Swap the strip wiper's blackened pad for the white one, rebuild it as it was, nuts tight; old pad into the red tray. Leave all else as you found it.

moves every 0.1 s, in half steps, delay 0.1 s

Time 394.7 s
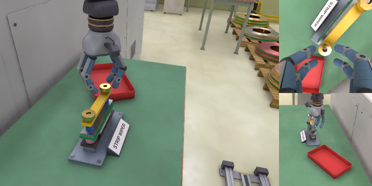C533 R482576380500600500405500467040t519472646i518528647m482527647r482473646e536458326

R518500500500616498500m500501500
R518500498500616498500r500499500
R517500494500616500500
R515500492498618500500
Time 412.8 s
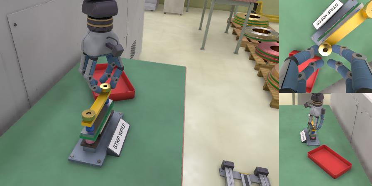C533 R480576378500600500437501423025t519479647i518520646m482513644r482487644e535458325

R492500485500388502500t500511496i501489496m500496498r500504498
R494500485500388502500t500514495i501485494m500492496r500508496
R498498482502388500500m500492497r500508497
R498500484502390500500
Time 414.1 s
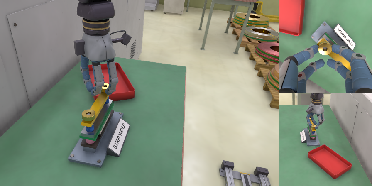C533 R480576373500600500558500419025t519479647i518520647m482511644r482489643e536457322

R498500504500528500500t500500499i500501499
R497500506500546500500t500499499m500500499r500500499
R497500510498574500500i500501500m500501500r500499500
R498500514498598500500t500497499i500503500m500504500r500496500
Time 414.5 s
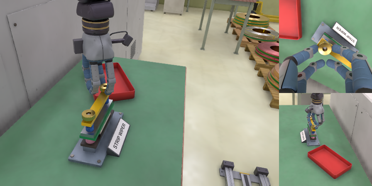C533 R479576374500600500536500407029t519477647i518522646m482509643r482491642e535457323

R500500518500612500500t500494500i500506501m500511502r500489502
R502500518500616500500t500493500i500506500m500515503r500485503
R506502517500616500500t500496500i500504500m500514503r500486503
R510502515498616500500t499500500i500502500m500510502r500490502
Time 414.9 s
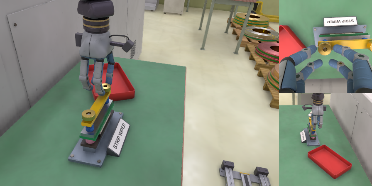C533 R479576378500600500460500408040t519471646i518527646m482520645r482480645e535458325

R514500513498616500500
R515498510498616500500m500503501r500497501
R517500506500616500500
R517502504500616498500
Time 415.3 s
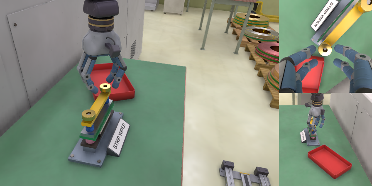C533 R481576380500600500410500456040t518472646i518528646m482527646r482473646e536458326

R518500500498616498500
R516500496498616500500
R515500492500616500500
R515500490500616500500
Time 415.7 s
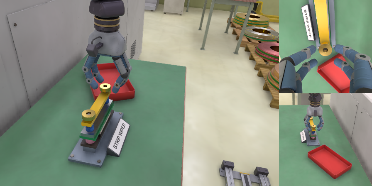C533 R485576380500600500411500545040t518472646i518528647m482528647r482472647e538457325

R513500488500616500500
R508500485498616500500
R504502481498616500500
R502500482498616500500
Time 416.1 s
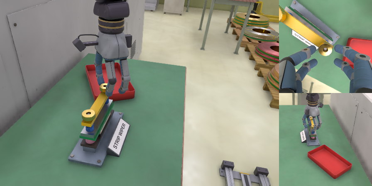C533 R487576377500600500471500596040t518472646i518528647m482528647r482472647e540455323

R500500482500616500500
R496500484500616498500
R492500485498616500500
R488500487498616500500
